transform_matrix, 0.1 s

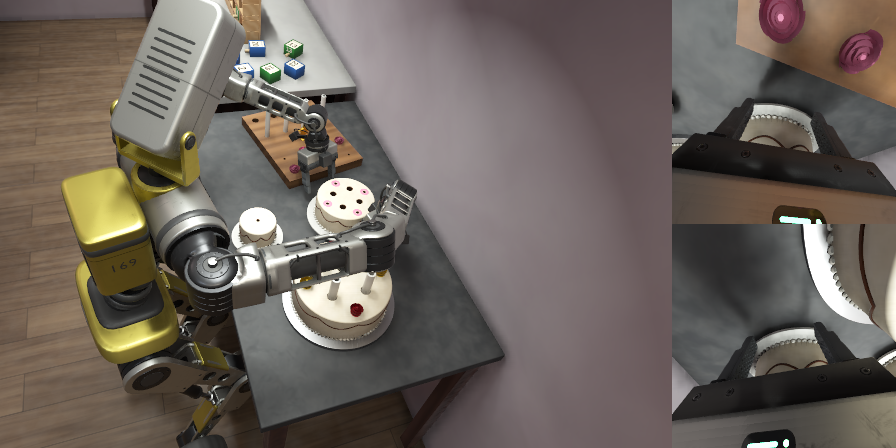R 554 -56 48, -4 26 -97, -99 -14 0, 80. L 521 172 49, 4 -26 -97, 99 15 0, 80. Base. Camera -102 -682 1062, 43 51 -74, 85 -51 14
right matrix: 0.137 -0.990 -0.038 0.554 -0.956 -0.142 0.258 -0.056 -0.260 0.001 -0.966 0.048; gripper: 0.080
left matrix: -0.142 0.989 0.038 0.521 0.955 0.148 -0.259 0.172 -0.262 0.000 -0.965 0.049; gripper: 0.080
base: 0.000 0.000 0.000

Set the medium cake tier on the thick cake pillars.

right matrix: 0.135 -0.990 -0.036 0.554 -0.956 -0.140 0.257 -0.056 -0.259 0.000 -0.966 0.030
left matrix: -0.143 0.989 0.039 0.520 0.955 0.148 -0.259 0.172 -0.262 0.000 -0.965 0.030
